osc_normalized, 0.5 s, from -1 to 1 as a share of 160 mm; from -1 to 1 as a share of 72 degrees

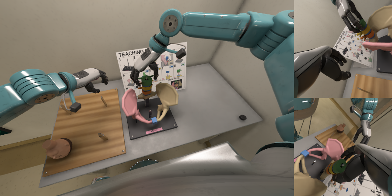R 465 -103 240, 2 -12 -99, -1 99 -12, 64, tips 15 7 125, 24 86 125, 6 86 125. L 500 100 220, 31 -11 -95, -66 69 -29, 32, tips 15 -23 125, 23 -70 126, 7 -70 125. Base. Head -15 55. Camera 143 -19 576, 55 -15 -82, -26 -97 0

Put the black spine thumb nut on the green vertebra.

[-0.208, 0.004, 0.203, 0.002, 0.006, -0.035, -0.34, 0.000, 0.000, 0.000, 0.000, 0.000, 0.000, 0.000, 0.000, 0.000, 0.000, 0.000, 0.000, 0.000, 0.000, 0.000, 0.34, 0.000, 0.000, 0.000, 0.000, 0.000, 0.000, 0.000, 0.000, 0.000, 0.000, 0.000, 0.000, 0.000, 0.000]
